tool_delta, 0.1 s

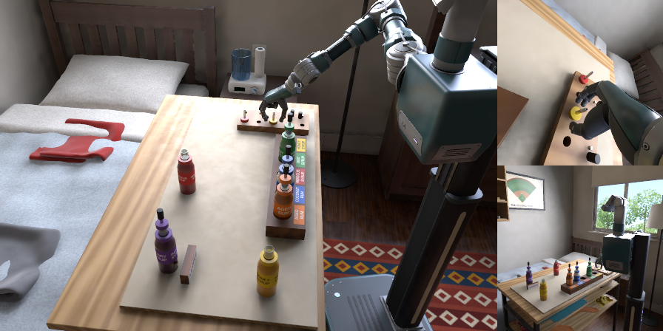R 108 873 1365, 0 100 0, -97 0 23, 41, tips 15 19 124, 24 75 126, 7 75 125, -10 41 66, -22 39 59. Base. Camera 934, 1 63 78, 100 -2 0

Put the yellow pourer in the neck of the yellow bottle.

R500500505500500500499t500499500i500500500m500500500r500500500l500500500 B500500500
